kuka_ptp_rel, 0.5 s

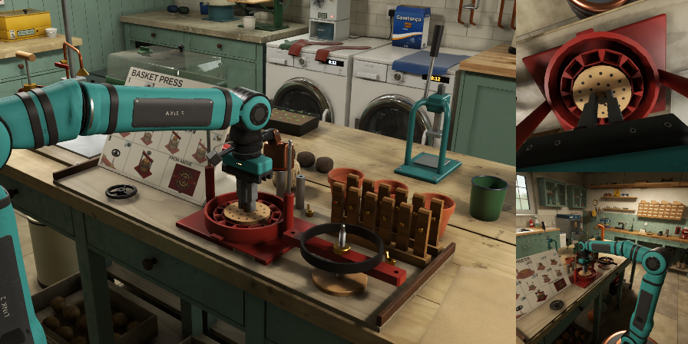R joints -9 -7 107 0 79 -11, 578 77 75, 0 0 -100, -33 94 0, 16. Camera 15 -969 660, 45 80 -39, 87 -49 0

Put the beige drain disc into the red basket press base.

PTP_REL {A1 0.03, A2 0.08, A3 1.13, A4 0.00, A5 -1.21, A6 -0.02}
GRIP(0.0)
